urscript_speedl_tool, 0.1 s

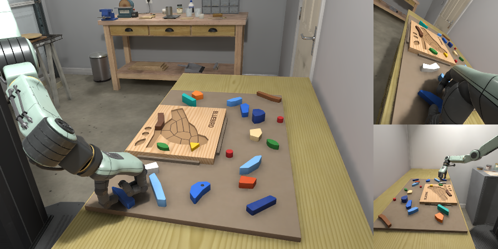R -168 486 548, 3 100 2, 73 -4 68, 19, tips 23 30 129, 23 83 131, 8 53 89, -14 48 80. Base. Camera 509, -2 47 88, 100 4 0

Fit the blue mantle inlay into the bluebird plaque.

speedl(in_tool([-0.001, 0.000, 0.009, 0.00, 0.00, 0.00]), a=5)
rq_move(213)
set_thumb([0.000, 0.000, 0.000])
set_index([0.000, 0.000, 0.000])
set_middle([0.000, 0.000, 0.000])
set_ring([0.000, 0.000, 0.000])
set_base([0.000, 0.000, 0.00])
